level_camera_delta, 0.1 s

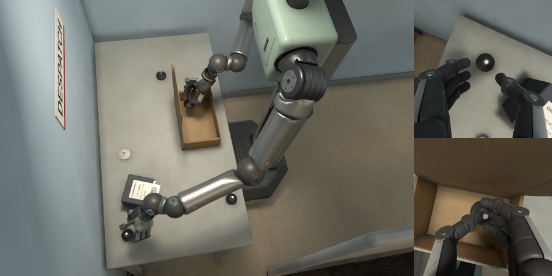R 21 1385 825, -45 87 -21, -43 0 90, 5, tips 0 -9 143, 23 5 144, 0 14 147, -23 5 144. L -189 1431 260, -39 90 -21, -48 0 88, 41, tips 0 30 144, 23 -28 146, 0 -28 146, -23 -29 146. Base. Camera 2304, 6 91 42, 100 -7 0

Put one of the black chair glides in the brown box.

R502499476500498499495t500506497i500501500m500487495r500501500 L500500500500500500501t500500500i500500500m500500500r500500500 B500500500
